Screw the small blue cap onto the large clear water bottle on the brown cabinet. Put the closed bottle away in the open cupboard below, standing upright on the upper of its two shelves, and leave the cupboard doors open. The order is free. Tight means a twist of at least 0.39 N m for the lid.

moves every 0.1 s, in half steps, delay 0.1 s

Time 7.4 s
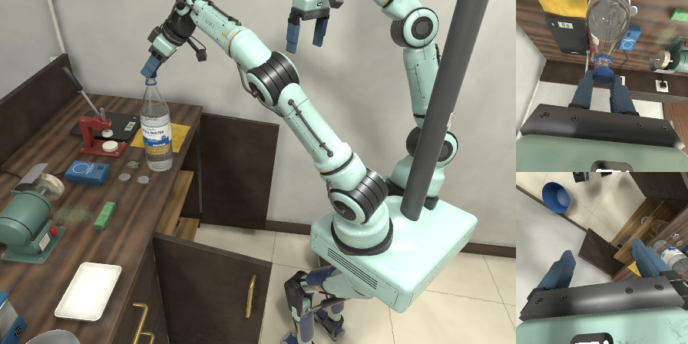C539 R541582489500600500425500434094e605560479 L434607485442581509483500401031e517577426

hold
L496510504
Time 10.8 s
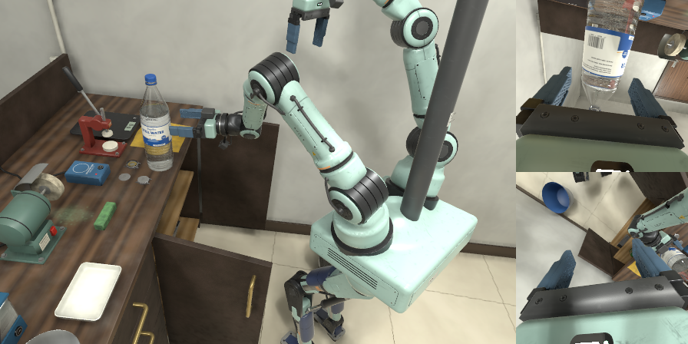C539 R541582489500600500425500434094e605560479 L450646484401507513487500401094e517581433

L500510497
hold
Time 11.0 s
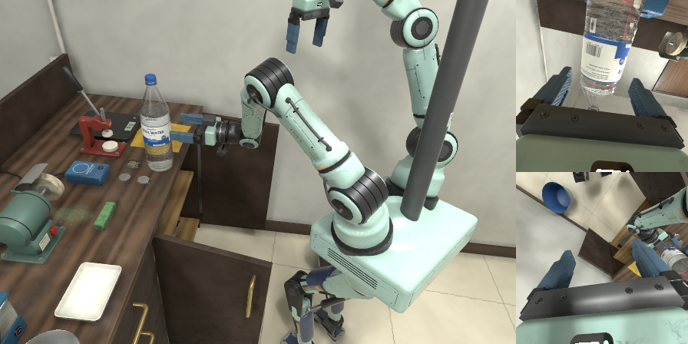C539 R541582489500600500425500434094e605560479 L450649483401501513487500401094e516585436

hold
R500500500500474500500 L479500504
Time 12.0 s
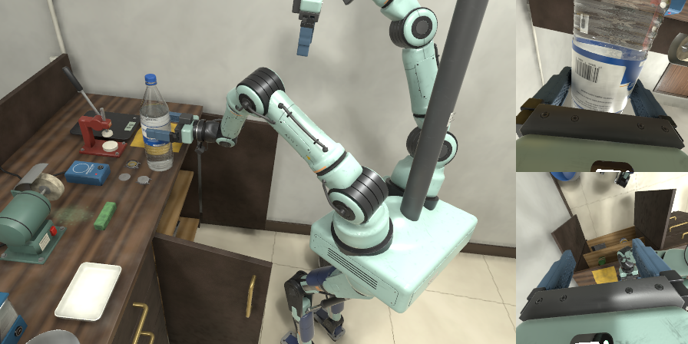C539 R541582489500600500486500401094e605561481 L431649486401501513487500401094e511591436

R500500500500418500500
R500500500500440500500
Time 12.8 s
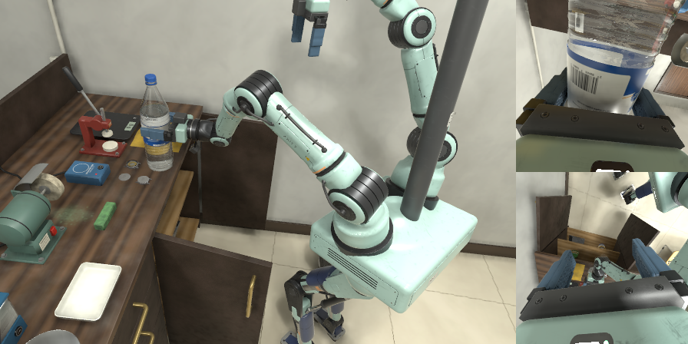C539 R541582489500600500536500407094e605561482 L428649486401500513487500401090e510592436

R499502501500498500494 L500496503
R496510507500492500500 L506480506500504500494
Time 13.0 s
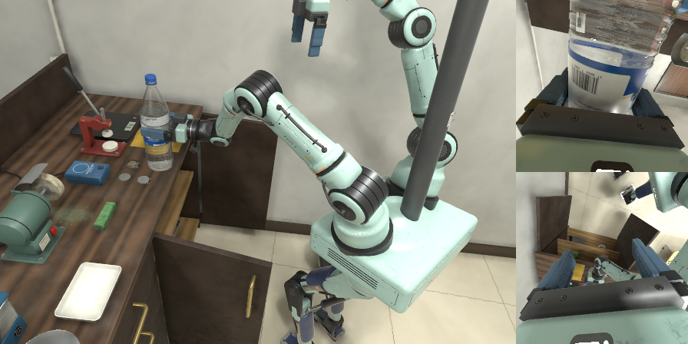C539 R541582489500600500536500407094e605561482 L428649486401500513487500401089e510592436

R493520516500482500494 L517464511500506500500
R489534525500470500500 L547458527501512501500
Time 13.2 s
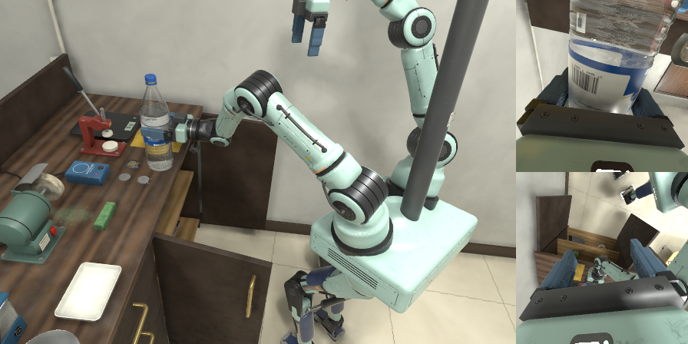C539 R540583489500600500537500407088e605561482 L428649486401501513487500401088e511592436

R487544533500460500494 L579460542503512503504
R484552538500454500500 L609474555501516501500
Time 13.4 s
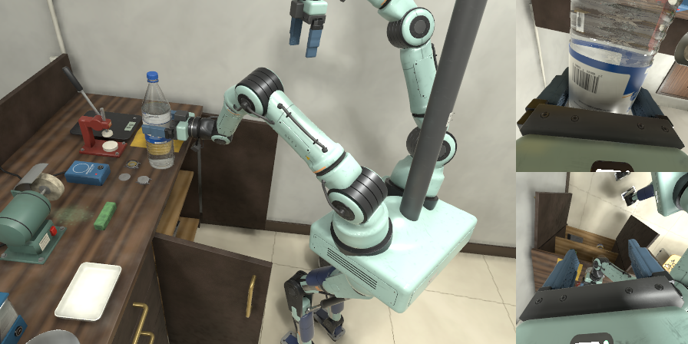C539 R539585491500600500543500410082e605562483 L430646488401501516484500401087e512589435

R482558541500452500494 L623484564501516501500
R480558542500450500500 L624490565501516501500
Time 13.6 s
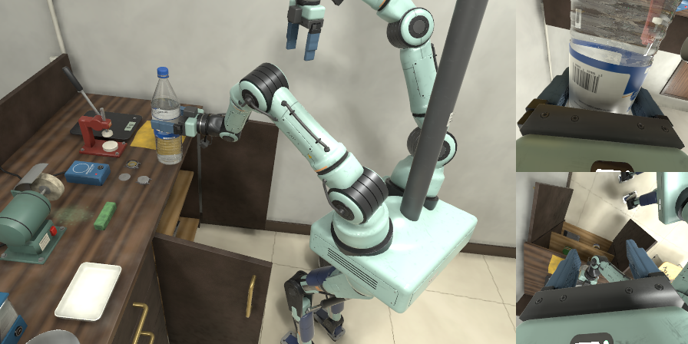C539 R538589494500600500554500416076e605562485 L438645492402501520480500402087e514587435

R480558540500450500494 L627496565501516501500
R480556540501450501500 L624508565500516503500
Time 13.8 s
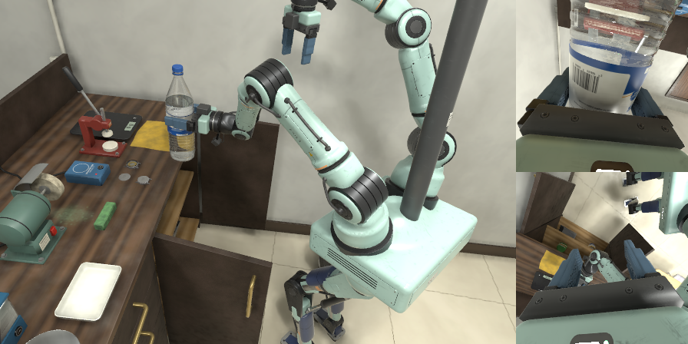C539 R536594497500600500565500424070e605563487 L448644497403501525475500403087e516585437

R480558540501450501500 L624520565500516503500
R480558540501450501500 L619538562501516501500
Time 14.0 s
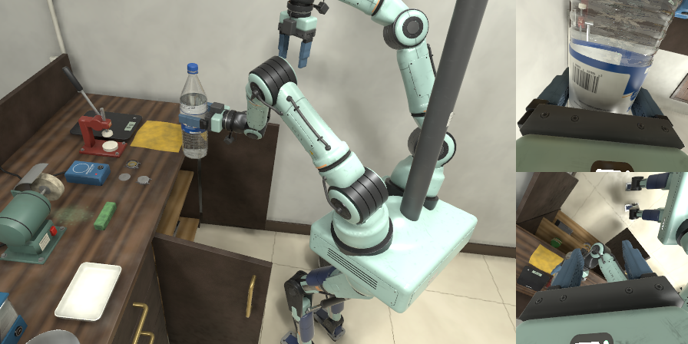C539 R535598501500600500575500434064e604564489 L458645502404501529471500404087e519585439

R479558541500450500500 L617550561501516501500
R479556541500450500500 L615558558500518500500
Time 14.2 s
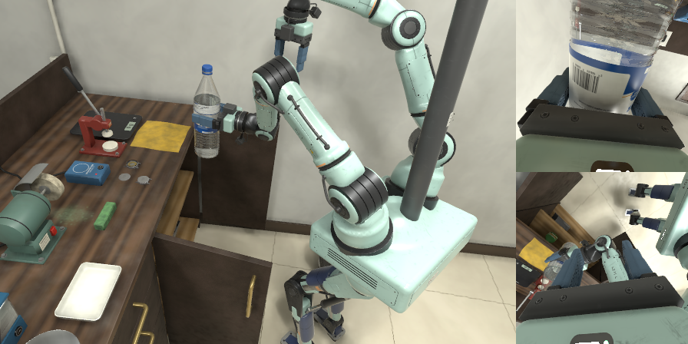C539 R533603504500600500584500446064e604566490 L468647507406500533467500406087e521586444

R479558541500450500497 L613562557500518500500
R480556542500450500500 L613562557500518500500
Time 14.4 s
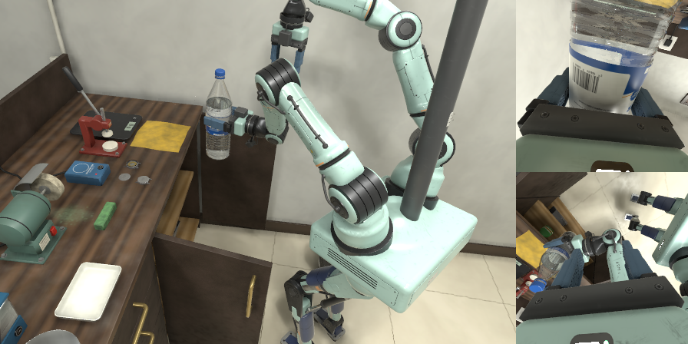C539 R531608507500600500591500458064e602567492 L477652512407500538462500407087e522590449

R480554542500450500500 L613564557500516500500
R479552544500450500500 L612564555500516500500
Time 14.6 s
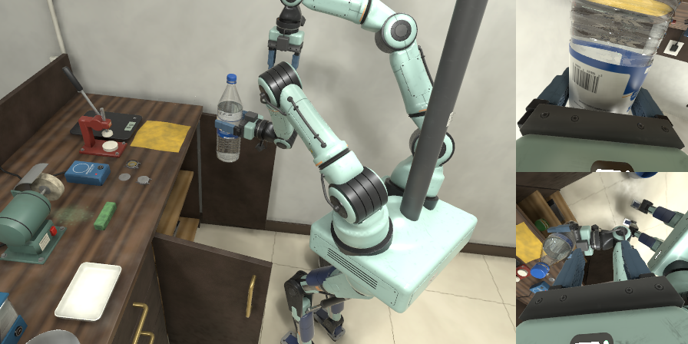C539 R529612511500600500596500471061e601569494 L486658517410500543457500410087e525594454

R477552545500450500500 L610564557500516500500
R476550547500450500500 L605560554500516500500
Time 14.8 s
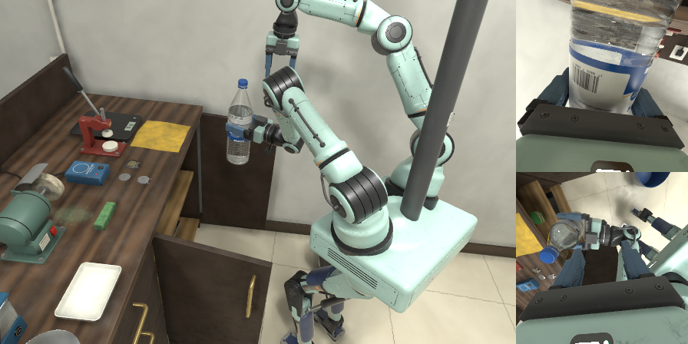C539 R528617514500600500599500485061e599572496 L496663521411500546454500411087e528599460

R475548548500450500500 L596554548500514500500
R476544549500454503500 L576540537500510500500
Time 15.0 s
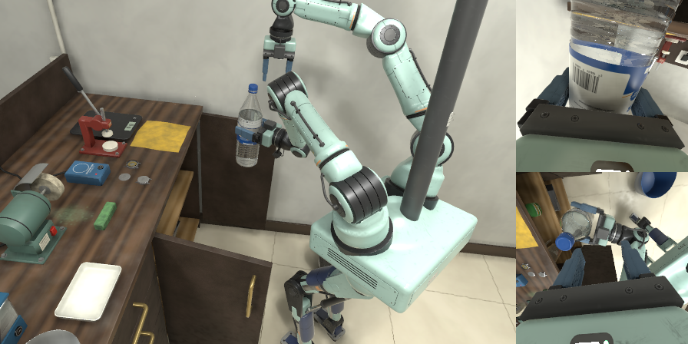C539 R526621518501600500600499499061e596575498 L504669526414500550450500414087e532605465

R477540545501456501500 L554526526500508500500
R483530534501466501500 L530512513
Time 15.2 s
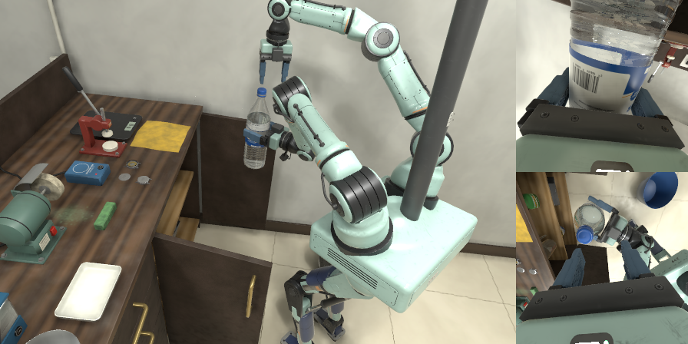C539 R523625522501600500599499513061e594578500 L512673530415500553447500415087e535609469

R487522521500476500500
R494510511500488500500
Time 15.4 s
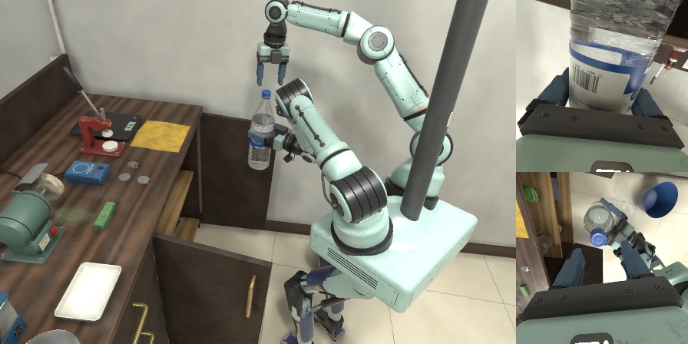C539 R522628526500600500597500524061e592581501 L515675531416500555445500416087e537611470

hold
R501502501500498500500
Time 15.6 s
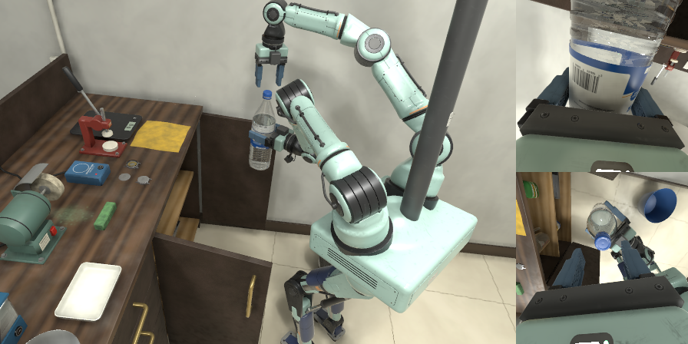C539 R521629527500600500596500529061e591582502 L515675531417501555445500417087e537611470

R500500500
hold
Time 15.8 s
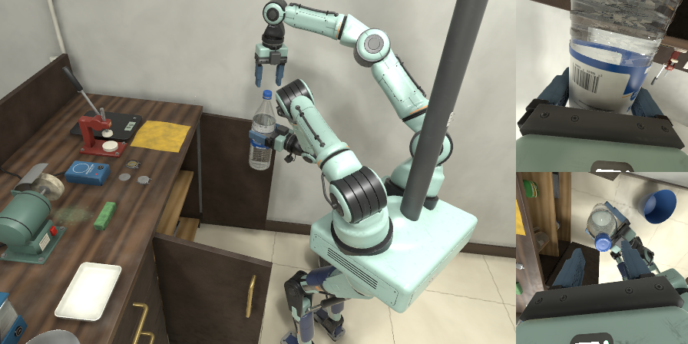C539 R521629527500600500596500530061e590583502 L515675531417501555445500417087e537611470

hold
hold
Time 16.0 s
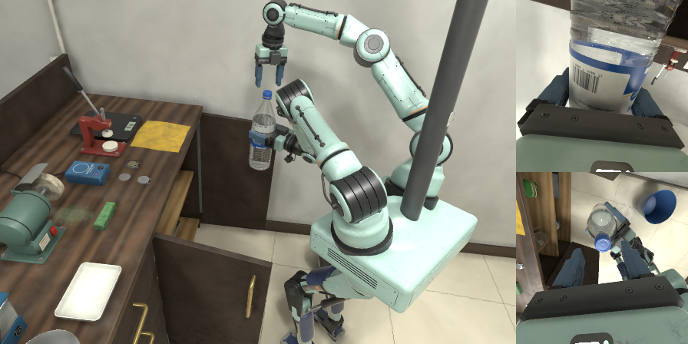C539 R521629527500600500595500530061e590583502 L515675531417501555445500417087e537611470

R501516499501500501487
R503532497
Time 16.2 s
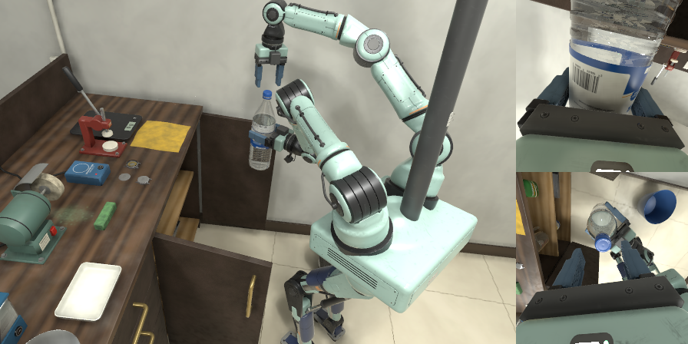C539 R521629527500600500595500530061e590583502 L515675531417501555445500417087e537611470

R504544499 L500496500
R504542499
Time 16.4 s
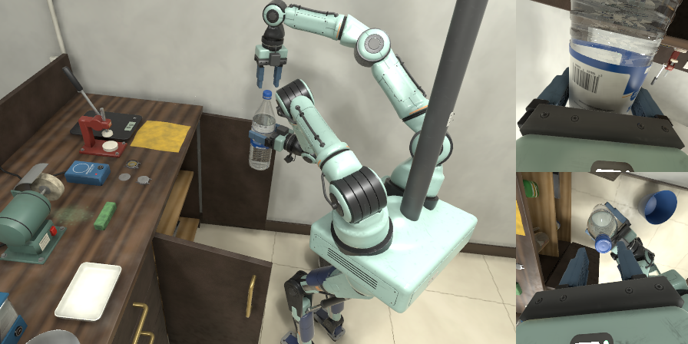C539 R521631527500600500595500530048e591582502 L515675531417501555445500417087e537611470

R501534499
R501526499
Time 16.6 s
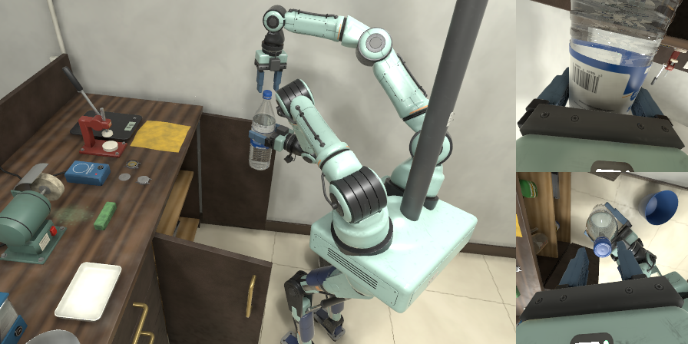C539 R521635527500600500595500530048e592582503 L515675531417500555445500417087e537611470

R501516499
hold
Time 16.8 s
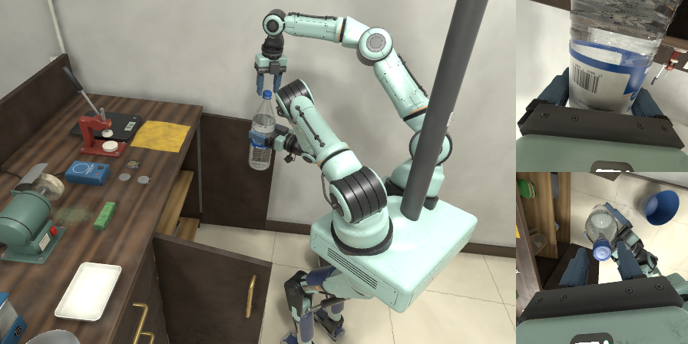C539 R521637527500600500595500530048e593582504 L515675531417501555445500417087e537611470

hold
hold
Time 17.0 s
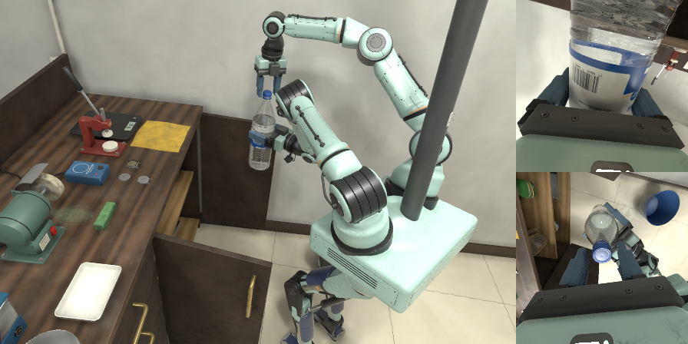C539 R521638527500600500595500530048e593582504 L515675531417501555445500417087e537611470

R501500499500500500460
R501500499500500500460
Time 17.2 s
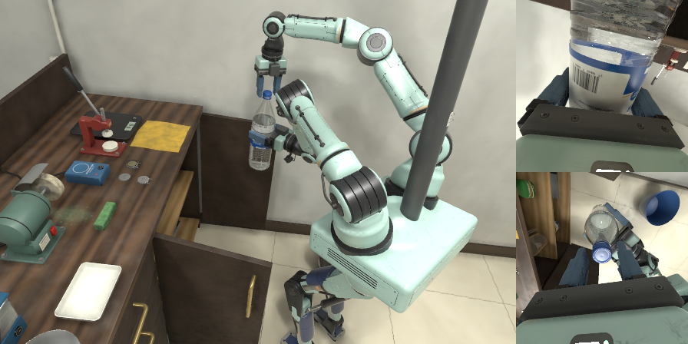C539 R521638527500600500595500530048e593582504 L515675531417501555445500417087e537611470

R501500499500500500460
R500500500500500500490
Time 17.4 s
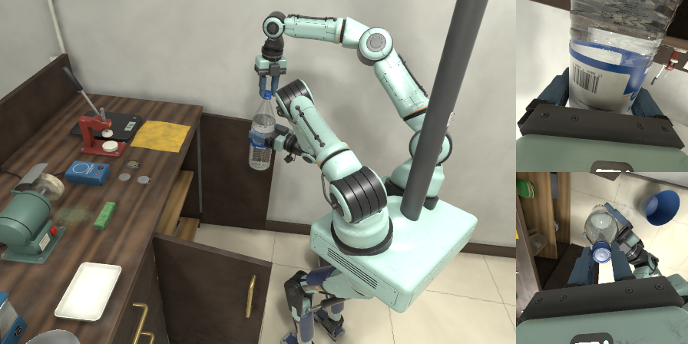C539 R521638527500600500595500530030e593582504 L515675531417501555445500417087e537611470

R500500500500508500490
R500500500500542500490
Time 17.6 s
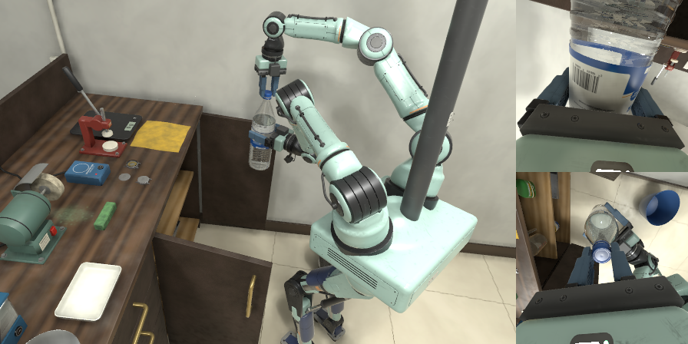C539 R521638527500600500595500530030e593582504 L515675531417500555445500417087e537611470

R501500499500584500500
R501500499500618500500
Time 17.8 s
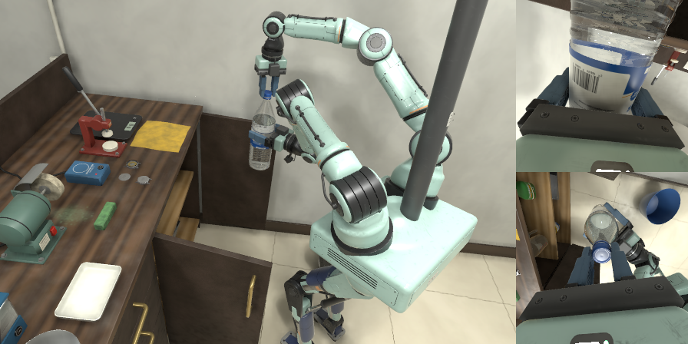C539 R521639527500600500597500525030e593582504 L515675531417501555445500417087e537611470

R501500499500632500500
R500500500500636500500
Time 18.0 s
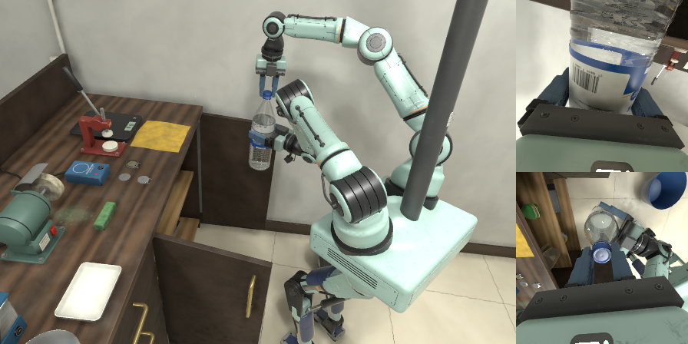C539 R521639527500600500600500495030e593582503 L515675531417500555445500417087e537611470

R500500500500638500500
R501500499500638500500
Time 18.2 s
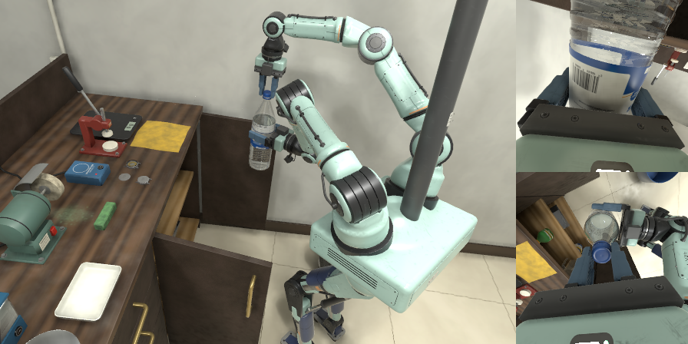C539 R521639527499600500591501458030e592581502 L515675531417500555445500417087e537611470

R501500499500638500500
R501500499499638499500
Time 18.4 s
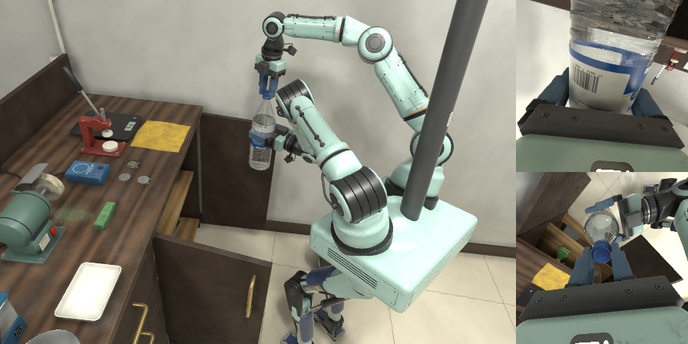C539 R521639527499600500569501427030e592580501 L515675531417500555445500417087e537611470

R501500499499638499500
R501500499499636499500
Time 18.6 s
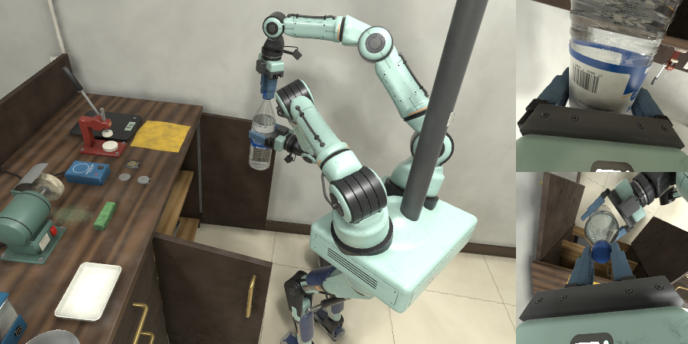C539 R521639527499600500536501407030e592579499 L515675531417500555445500417087e537611470

R503500497499636499500
R503500497499636499500
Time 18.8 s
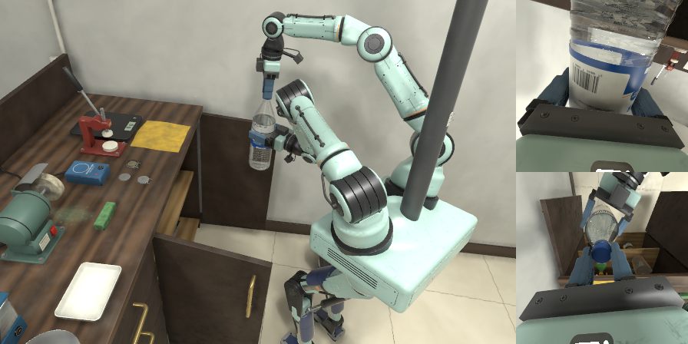C539 R521639527499600500499500400030e591579498 L515675531417500555445500417087e537611470

R503500497499638499500
R501500499499638499500
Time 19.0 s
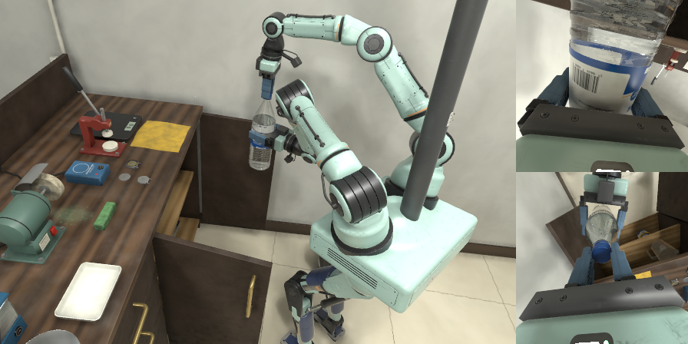C539 R521639527499600501462500408030e591578497 L515675531417500555445500417087e537611470

R501500499499638499500
R503500497497638500500
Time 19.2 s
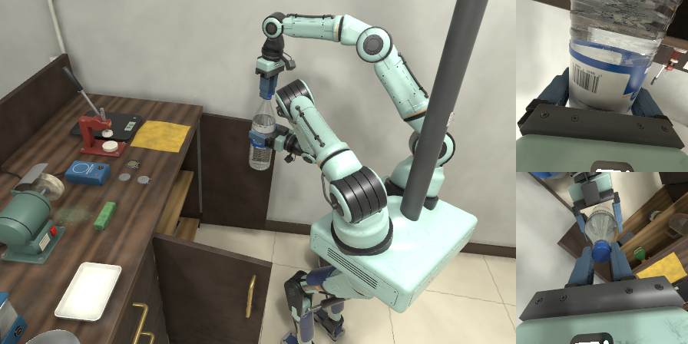C539 R521639527499600501430500429030e590578495 L515675531417500555445501417087e537611470

R503500497497638500500
R503500497497638500500
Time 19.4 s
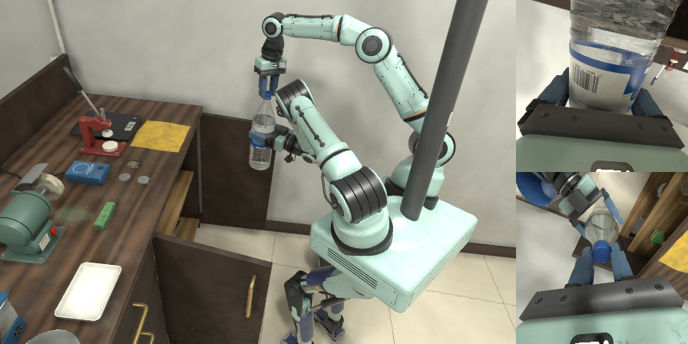C539 R521639527499600501408499460030e589578494 L515675531417500555445501417087e537611470

R501500496499638499500
R500500497499636499500
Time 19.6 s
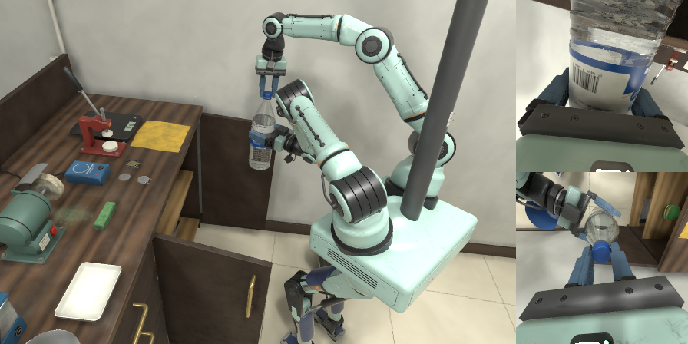C539 R521639528499600501400499498030e589577493 L515675531417500555445500417087e537611470

R500500497497636500500
R500500497497636500500
